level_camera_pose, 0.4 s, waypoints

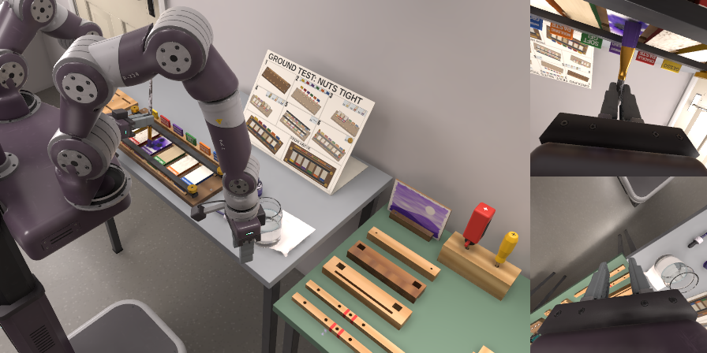R -31 826 663, 0 100 0, -35 0 94, 36. L -346 885 1221, 71 24 66, -70 10 71, 11. Base. Camera 1828, 1 68 74, 100 -2 0
R492706416500600500465500594036 L414721555571524566430510571011 B500500500

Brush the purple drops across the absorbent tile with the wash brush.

L416721552571524566430511571000
